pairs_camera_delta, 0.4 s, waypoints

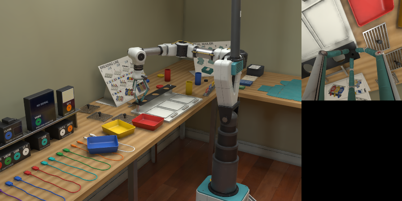R -77 -3 2400, 0 93 35, -100 3 -7, 26, tips 0 -16 198, 18 10 199, -19 10 199. Base. Camera 1794, 0 -93 -35

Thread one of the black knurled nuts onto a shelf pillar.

position x=+0 y=+2 z=+1 rotation rx=-0.4 ry=+0.1 rz=+0.0 grip=-15 thumb thumb_x=+0 thumb_y=+8 thumb_z=-2 index index_x=-17 index_y=-6 index_z=-5 middle middle_x=+17 middle_y=-6 middle_z=-5 | base forward=+0 left=+0 turn_left=+0.0
